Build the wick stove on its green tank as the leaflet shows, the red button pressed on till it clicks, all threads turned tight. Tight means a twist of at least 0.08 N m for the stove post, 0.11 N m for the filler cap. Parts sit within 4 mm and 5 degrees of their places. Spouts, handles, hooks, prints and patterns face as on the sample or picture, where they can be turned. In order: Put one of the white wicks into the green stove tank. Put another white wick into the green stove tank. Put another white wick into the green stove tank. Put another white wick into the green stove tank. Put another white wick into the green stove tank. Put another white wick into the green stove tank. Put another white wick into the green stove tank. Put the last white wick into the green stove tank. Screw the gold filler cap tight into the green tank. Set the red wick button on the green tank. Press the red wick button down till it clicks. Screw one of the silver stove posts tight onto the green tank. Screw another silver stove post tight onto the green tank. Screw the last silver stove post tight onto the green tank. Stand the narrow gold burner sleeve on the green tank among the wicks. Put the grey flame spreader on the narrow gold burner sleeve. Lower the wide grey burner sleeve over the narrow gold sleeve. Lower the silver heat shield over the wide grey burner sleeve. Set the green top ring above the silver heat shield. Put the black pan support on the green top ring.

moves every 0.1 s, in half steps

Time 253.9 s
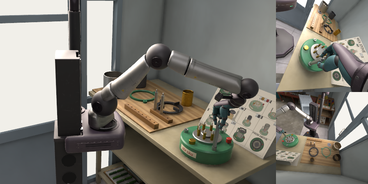C522 R595647534500600500469500595009t515530624i515566625m507543574r490541566l479539559e524575524

R496502499500508500500t500504500i500497500
R496502499500514500500t500504500i500497500
R496502501500522500500t500499500i500497500
R498502502500550500500i500496501
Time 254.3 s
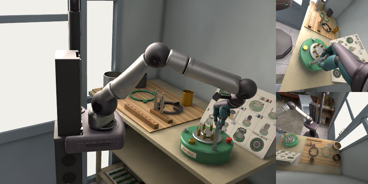C522 R595647534500600500477500597007t515531625i515562625m507543574r490541566l479539559e523574524

R498500502500586500500
R498500500500620500500i500495500
R498500500500638498500i501493500e404426554
R498500498500646498500t501505499i501494498
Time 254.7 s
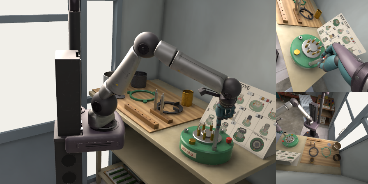C522 R595647534500600500537500593007t515529625i516559627m507543574r490541566l479539559e512565528

R498500498500648498500t501514496i502487495m500500498r500500498l500500498
R497502495500642498500t503522493i504481491m500500497r500500497
R497500495500630498500t503523492i504479491l501500497
R496500497498620498500i503478491m500500497r500500497
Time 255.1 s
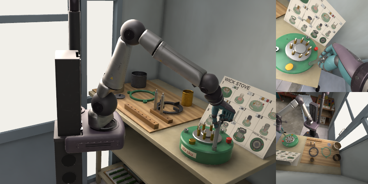C522 R596647533499600500591501541003t513533624i520558626m507543571r490540563l479539557e498556539

R496500499498606498500t504520493m500500497r500500497l501501497
R496500501498596498500i498478490m500500497
R498500502498586498500t508519494i494480490m500500497r500500497l500500498
R500498498498584498500t507516495i495483492m500500497l500500498
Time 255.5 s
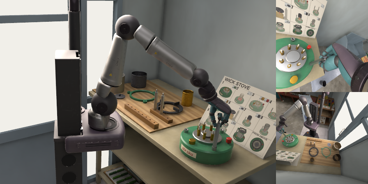C522 R595647535500600500600500490001t513534623i517558625m507544568r490540560l479540554e492554550

R498500491498584500500i502479491m500500497r500501497l500500498
R496500491498586500500t502519493i503477490m500500497l500501498
R497500493498590500500t501518493m500500497r500501498
R498500491498606500500i500478490m500501498l500501499
